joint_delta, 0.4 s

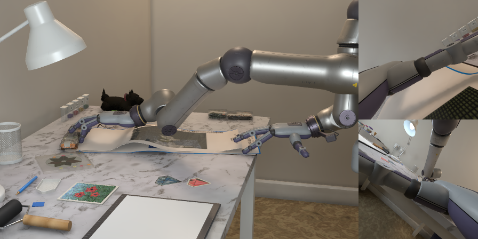R joints -68 78 114 31 -63 -10, 334 275 716, 35 32 -88, 66 58 47, 106, tips 134 1 35, 29 123 134, 5 158 122, -21 151 116. L joints 29 70 59 -152 30 145, 767 545 728, 39 26 -88, -68 -57 -47, 106, tips 134 -1 35, 28 -108 138, 6 -145 130, -16 -103 133. Camera -645 1591 1284, 69 -68 -26, -70 -71 0

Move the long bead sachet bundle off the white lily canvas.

R502500496501520490500t500500500i499492504m500500500r500500500 L501503495507491495499t499501500i500501500m500503502r500500500
